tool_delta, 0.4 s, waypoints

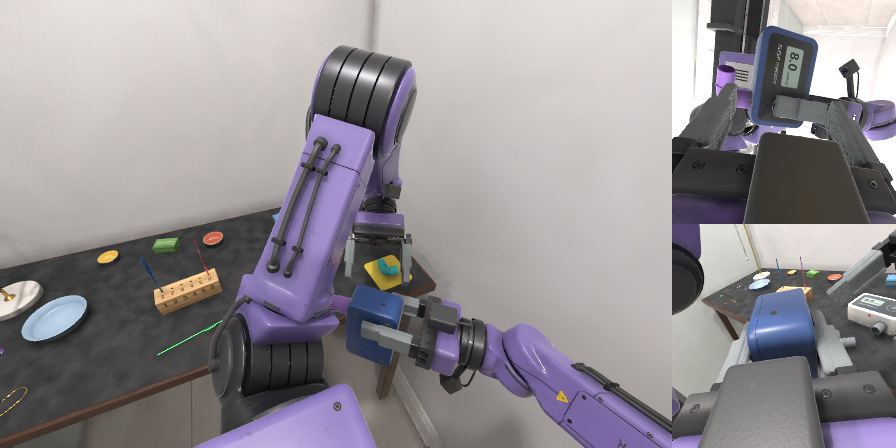R 62 392 258, -93 5 37, 37 6 93, 54. L 75 401 345, -11 40 -91, 99 -1 -12, 94. Camera 586, 0 63 78, 100 0 0

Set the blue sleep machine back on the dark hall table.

R501490503512493480490 L503506521512497517501
